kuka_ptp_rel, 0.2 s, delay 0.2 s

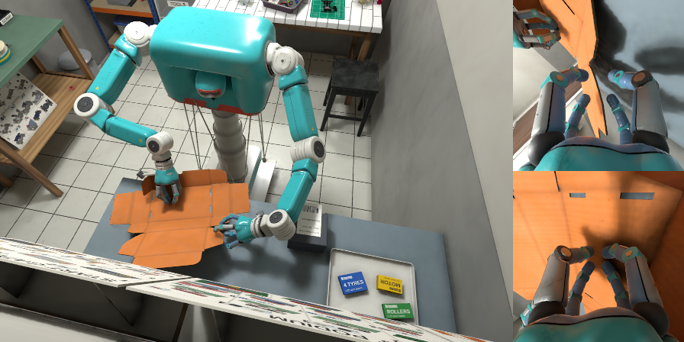R joints 68 31 -73 102 37 -72 -66, 513 -30 800, 54 20 -82, -79 46 -41, 19, tips 0 -17 123, 15 0 122, 0 15 122, -17 0 123. L joints 48 35 -20 58 101 -77 -66, 596 201 844, 13 -86 -50, -22 47 -86, 40, tips 0 27 123, 27 0 123, 0 -26 123, -26 0 123. Torso joints 375. Base. Camera 903 414 1747, -52 -16 -84, -26 96 -2

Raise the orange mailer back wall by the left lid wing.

R: GRIP(32.9)
L: PTP_REL {A1 0.87, A2 -1.29, A3 -0.44, A4 -0.79, A5 -0.71, A6 0.75, A7 0.34}
L: GRIP(40.1)
